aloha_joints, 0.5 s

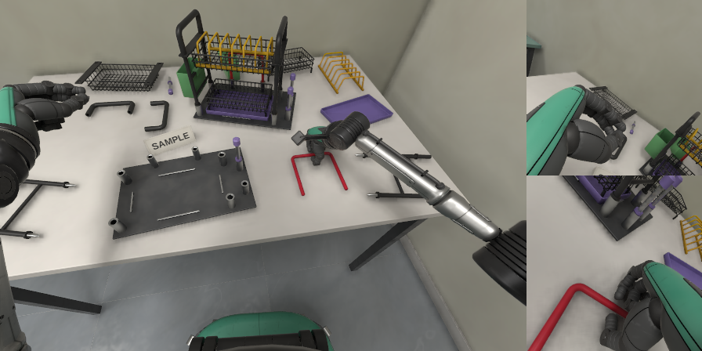R joints 43 38 -45 93 29 -63 36, 586 -180 -3, 0 0 -100, 100 9 0, 10, tips 17 29 107, 18 65 108, 6 43 74, -10 40 66, -22 39 60. L joints 0 13 16 143 9 -57 76, 505 298 269, 82 -43 -38, -52 -83 -19, 0, tips 16 -45 121, 24 -54 125, 6 -52 124, -9 -40 58, -21 -37 54. Torso joints 223. Base. Head -3 45. Camera 144 -4 504, 60 -4 -80, -5 -100 1
[0.000, 0.219, 0.279, 2.490, 0.159, -1.002, 1.323, 0.00, 0.016, -0.045, 0.121, 0.024, -0.054, 0.125, 0.006, -0.052, 0.124, -0.009, -0.040, 0.058, -0.021, -0.037, 0.054, 0.744, 0.659, -0.791, 1.628, 0.497, -1.098, 0.624, 0.11, 0.017, 0.029, 0.107, 0.018, 0.065, 0.108, 0.006, 0.043, 0.074, -0.010, 0.040, 0.066, -0.022, 0.039, 0.060, 0.223, 0.000, 0.000, 0.000, -0.055, 0.780]

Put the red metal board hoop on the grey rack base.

[0.001, 0.219, 0.279, 2.489, 0.159, -1.002, 1.323, 0.00, 0.016, -0.048, 0.120, 0.023, -0.053, 0.125, 0.005, -0.050, 0.123, -0.010, -0.041, 0.058, -0.020, -0.037, 0.054, 0.743, 0.653, -0.794, 1.618, 0.492, -1.090, 0.624, 0.04, 0.017, 0.034, 0.106, 0.018, 0.061, 0.108, 0.006, 0.044, 0.074, -0.010, 0.040, 0.066, -0.021, 0.039, 0.059, 0.223, 0.000, 0.000, 0.000, -0.055, 0.780]
